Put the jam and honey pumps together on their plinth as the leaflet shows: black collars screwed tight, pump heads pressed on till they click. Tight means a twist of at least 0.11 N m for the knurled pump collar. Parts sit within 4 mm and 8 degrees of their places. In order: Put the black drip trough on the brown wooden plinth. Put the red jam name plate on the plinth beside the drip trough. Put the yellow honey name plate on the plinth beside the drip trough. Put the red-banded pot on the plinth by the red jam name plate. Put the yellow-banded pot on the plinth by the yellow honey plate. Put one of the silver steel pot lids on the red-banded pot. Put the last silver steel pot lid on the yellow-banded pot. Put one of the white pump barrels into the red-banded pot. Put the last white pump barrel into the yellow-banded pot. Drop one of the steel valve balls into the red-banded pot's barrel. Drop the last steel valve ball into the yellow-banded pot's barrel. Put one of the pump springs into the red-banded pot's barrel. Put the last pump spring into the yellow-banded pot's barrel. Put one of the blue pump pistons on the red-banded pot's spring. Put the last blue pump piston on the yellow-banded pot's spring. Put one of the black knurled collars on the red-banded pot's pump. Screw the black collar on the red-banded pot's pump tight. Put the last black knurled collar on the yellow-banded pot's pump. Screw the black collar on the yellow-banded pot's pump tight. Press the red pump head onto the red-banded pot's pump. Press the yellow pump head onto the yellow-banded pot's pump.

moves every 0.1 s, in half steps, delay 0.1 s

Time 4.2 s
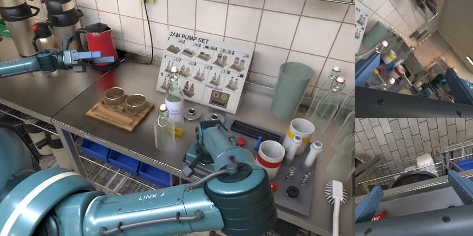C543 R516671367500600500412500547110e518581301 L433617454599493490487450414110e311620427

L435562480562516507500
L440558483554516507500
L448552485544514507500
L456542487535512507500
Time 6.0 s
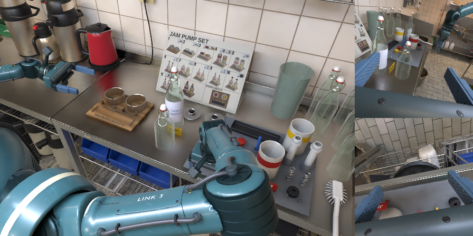C543 R524669369509599508410505542110e518579299 L415635448596511474474500404110e300621421

R568472515517484475500e496492476
R577464515517482471500e494490474
R583458513518480468500e493492471
R588452512519478464500e492494467
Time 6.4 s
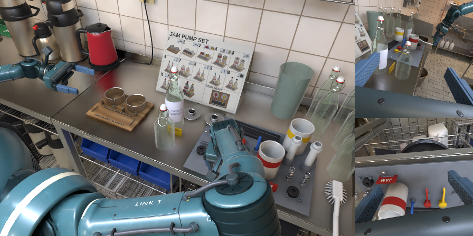C543 R540662372526594523407518532110e517578293 L415635448596511474474500404110e301620421

R590444510518474459500e490494465
R593436507515472456500e490494465
R592428504514470454500e489496460
R589424500513468450500e489500460
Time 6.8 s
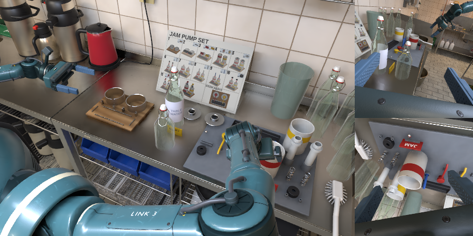C543 R559649374546579541411543516110e515577286 L415635448596511474473500404110e300620421

R584420494509466447500e488506456
R577418490504464443500e489510454
R567420488502462441500e490514456
R557424487499462440500e490516458
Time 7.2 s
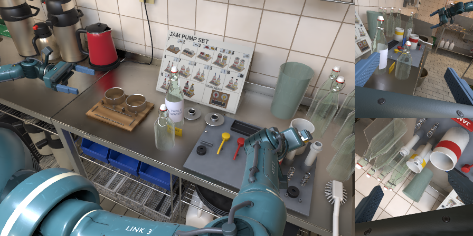C543 R575633373559555559433575498110e512578277 L415635448596511474473500404110e300620421

R545430485497462439500
R534436486495462439500
R522448487490462440500
R509460488488460441500
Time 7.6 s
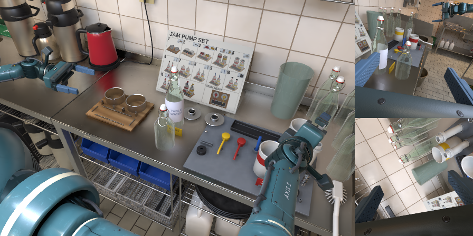C543 R582620371559531575475595481110e510583268 L415635448596511474473500404110e300621421

R498474493487458443500
R486488497485458447500
R477504500480458448500
R468518504478454447500e503542488
